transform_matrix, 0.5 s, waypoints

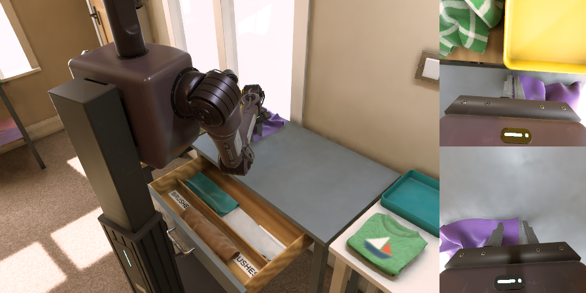R 530 -63 823, 4 -1 -100, -95 31 -4, 40. L 621 104 814, 3 -2 -100, 95 -30 3, 2. Base. Camera -446 -635 1613, 63 50 -59, 56 -82 -10
right matrix: -0.310 -0.950 0.042 0.530 -0.951 0.310 -0.008 -0.063 -0.005 -0.042 -0.999 0.823; gripper: 0.040
left matrix: 0.301 0.953 0.029 0.621 0.954 -0.301 -0.016 0.104 -0.006 0.033 -0.999 0.814; gripper: 0.002
base: 0.000 0.000 0.000

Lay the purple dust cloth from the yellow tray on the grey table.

right matrix: -0.301 -0.953 0.040 0.529 -0.954 0.301 -0.017 -0.066 0.004 -0.044 -0.999 0.821; gripper: 0.036
left matrix: 0.301 0.953 0.029 0.621 0.954 -0.301 -0.016 0.104 -0.007 0.033 -0.999 0.813; gripper: 0.004
